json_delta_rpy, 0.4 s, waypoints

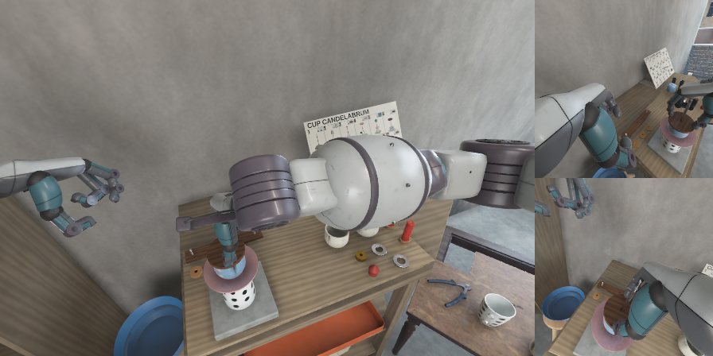R 717 61 244, 8 22 -97, 96 -29 1, 35, tips 21 22 153, 21 99 155, 9 55 79. L 855 234 346, -30 -29 -91, -69 73 -1, 29, tips 24 -24 133, 24 -92 135, 9 -54 93. Camera 374 142 652, 69 -41 -59, -57 -82 -10

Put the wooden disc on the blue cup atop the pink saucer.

{"right": {"position": {"x": 0.0, "y": -1.1, "z": 8.0}, "grip": 0.38, "thumb": {"thumb_x": 0.2, "thumb_y": -8.8, "thumb_z": 0.1}, "index": {"index_x": 0.1, "index_y": 4.0, "index_z": 0.0}, "middle": {"middle_x": 0.0, "middle_y": -0.5, "middle_z": 12.9}}, "left": {"position": {"x": -0.2, "y": 0.1, "z": 0.2}, "thumb": {"thumb_x": 0.1, "thumb_y": -0.1, "thumb_z": 0.0}, "index": {"index_x": -0.1, "index_y": 0.0, "index_z": -0.1}, "middle": {"middle_x": 0.0, "middle_y": 0.0, "middle_z": 0.1}}}
